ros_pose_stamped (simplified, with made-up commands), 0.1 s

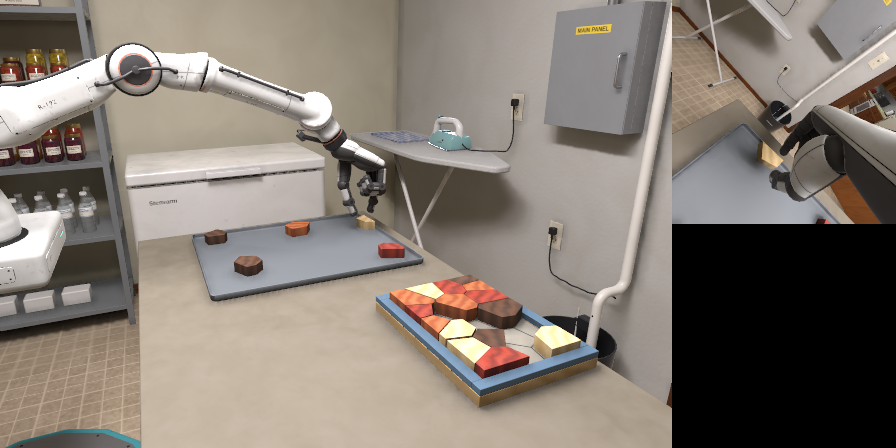R 918 59 906, 1 -14 -99, 99 16 -1, 17, tips 22 39 176, 22 94 178, 9 62 105, -14 57 93, -30 55 84. Base. Camera 389 -1089 1283, 35 88 -32, 93 -37 -2
pose: {position: {x: 0.9178, y: 0.0594, z: 0.9057}, orientation: {x: 0.647, y: 0.759, z: -0.049, w: 0.048}}
gripper: {position: 0.0170}
thumb: {thumb_x: 0.0216, thumb_y: 0.0395, thumb_z: 0.1762}
index: {index_x: 0.0218, index_y: 0.0940, index_z: 0.1779}
middle: {middle_x: 0.0087, middle_y: 0.0616, middle_z: 0.1045}
ring: {ring_x: -0.0140, ring_y: 0.0569, ring_z: 0.0934}
little: {little_x: -0.0300, little_y: 0.0554, little_z: 0.0840}
base: {forward: 0.0000, left: 0.0000, turn_left: 0.000}

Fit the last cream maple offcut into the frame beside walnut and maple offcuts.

pose: {position: {x: 0.9299, y: 0.0704, z: 0.9006}, orientation: {x: 0.644, y: 0.760, z: -0.057, w: 0.065}}
gripper: {position: 0.0122}
thumb: {thumb_x: 0.0216, thumb_y: 0.0445, thumb_z: 0.1752}
index: {index_x: 0.0218, index_y: 0.0890, index_z: 0.1769}
middle: {middle_x: 0.0087, middle_y: 0.0616, middle_z: 0.1025}
ring: {ring_x: -0.0140, ring_y: 0.0579, ring_z: 0.0904}
little: {little_x: -0.0300, little_y: 0.0554, little_z: 0.0820}
